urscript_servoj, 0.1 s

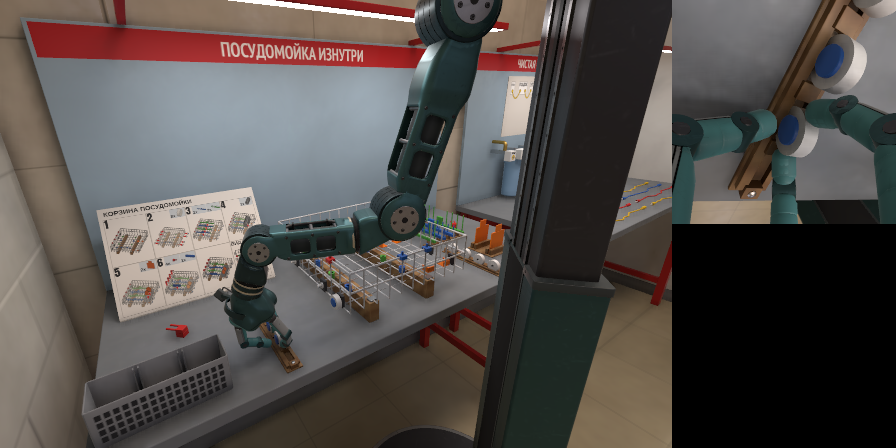R joints -24 9 80 1 -67 156, 412 109 28, -15 -34 -93, -68 -64 34, 28, tips 0 -15 148, 22 13 152, -23 13 152. Torso joints 826. Base. Camera 105 633 505, 26 -90 -34, -96 -27 -4
servoj([-0.4188, 0.1546, 1.3887, 0.0099, -1.1741, 2.7277])
rq_move(207)
set_thumb([0.000, -0.015, 0.148])
set_index([0.022, 0.013, 0.152])
set_middle([-0.023, 0.013, 0.152])
set_torso([0.826])
set_base([0.000, 0.000, 0.0000])

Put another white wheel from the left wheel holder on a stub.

servoj([-0.4195, 0.1519, 1.4003, 0.0088, -1.1812, 2.7282])
rq_move(234)
set_thumb([0.000, -0.013, 0.147])
set_index([0.006, 0.004, 0.144])
set_middle([-0.006, 0.003, 0.145])
